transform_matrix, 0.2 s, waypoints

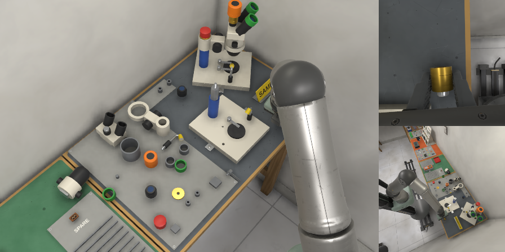R 395 -412 27, 3 -33 -94, -100 -6 -1, 29. Base. Camera 113 361 1118, 37 -42 -83, -74 -67 1
matrix: 0.049 -0.998 0.029 0.395 -0.941 -0.056 -0.335 -0.412 0.336 -0.011 -0.942 0.027; gripper: 0.029
base: 0.000 0.000 0.000

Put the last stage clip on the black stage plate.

matrix: -0.056 -0.995 0.081 0.394 -0.966 0.033 -0.256 -0.414 0.252 -0.093 -0.963 0.037; gripper: 0.000
